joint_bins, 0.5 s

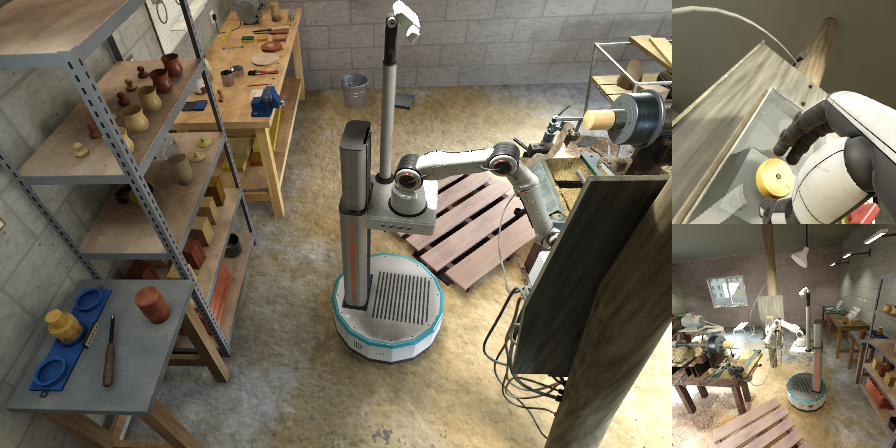R joints 8 61 88 117 -149 29, 689 -334 243, 16 -99 0, 0 0 100, 57, tips 21 27 177, 34 105 178, 9 105 178, -14 59 87, -31 57 79. Torso joints 574. Base. Camera 84 -1329 1387, -18 67 -72, 98 20 -5

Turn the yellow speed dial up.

130 119 143 94 148 81 106 128 128 128 128 128 128 128 128 128 128 127 132 128 128 131 128 128 128 128
